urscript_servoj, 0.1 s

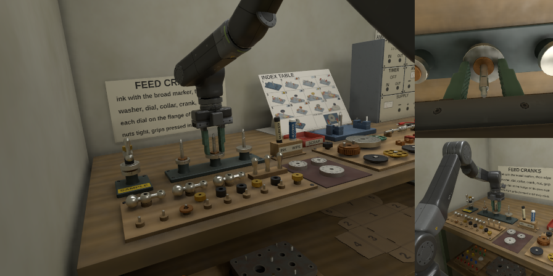R joints -19 59 50 0 71 18, 714 154 922, 0 0 -100, 2 -100 0, 36. Torso joints 466. Camera 19 415 1129, 92 -32 -22, -35 -93 -8
servoj([-0.3297, 1.0290, 0.8730, -0.0031, 1.2406, 0.3058])
rq_move(171)
set_torso([0.466])

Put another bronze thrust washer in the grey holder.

servoj([-0.3293, 1.0232, 0.8661, -0.0039, 1.2550, 0.3051])
rq_move(170)
